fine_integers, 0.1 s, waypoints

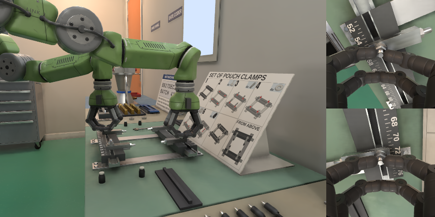R 612 -101 58, 0 0 -100, 98 -18 0, 7, tips 19 -11 131, 18 12 132, -18 5 129, -18 -5 129. L 379 62 55, 0 0 -100, 91 -41 0, 7, tips 16 10 130, 18 -12 131, -18 -5 129, -18 5 129. Base. Camera 323 -712 273, 33 93 -18, 94 -34 1
61159,-10081,5752,-24086,-20134,-23,664,1882,-1076,13101,1842,1188,13174,-1842,509,12860,-1842,-511,12888,37939,6169,5492,-26399,-17013,-99,655,1604,1029,12955,1842,-1226,13098,-1842,-516,12887,-1842,491,12914,0,0,0

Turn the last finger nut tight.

60636,-9939,5602,-26799,-16324,-7,42,1852,1221,11075,1842,-2533,9339,-1842,-2595,9763,-1842,2586,9691,37443,6395,5314,-28700,-12808,-62,0,1902,-1253,11010,1442,2370,9202,-1842,2607,9762,-1842,-2709,9617,-36,-3,-1
